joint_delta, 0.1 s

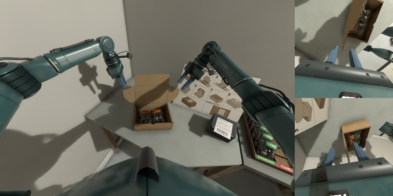R joints 72 29 -46 57 -95 102 -68, 587 -202 229, -6 46 -88, -100 -6 4, 60. L joints 92 28 -86 69 101 -87 -44, 570 131 241, -1 -24 -97, -100 -9 4, 35. Torso joints 428. Base. Head 0 43. Camera 112 0 562, 73 0 -68, 0 -100 0

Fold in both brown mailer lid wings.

R465500514536482477527475 L479498495507485524499500 T498
